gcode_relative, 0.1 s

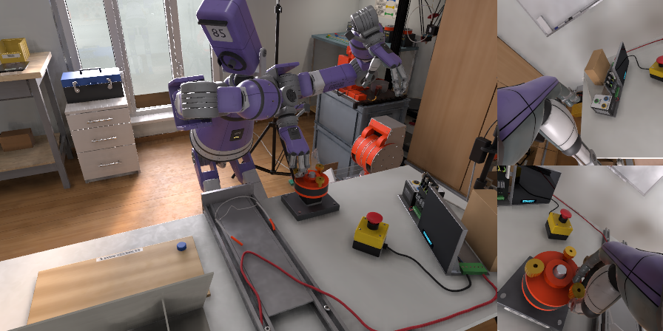R 424 45 133, 0 0 -100, 99 -12 0, 24, tips 15 27 124, 24 65 125, 6 66 125, -10 41 59. L 379 372 335, 0 0 -100, -94 -34 0, 96, tips 15 12 123, 21 -106 124, 4 -106 125, -13 -107 122. Base. Camera 1212 -469 688, -79 35 -50, 41 91 -1

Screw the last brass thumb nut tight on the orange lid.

T1 G91 G1 X0.5 Y-0.2 Z-0.3 A0.3 B0.2 C12.0 S27.7
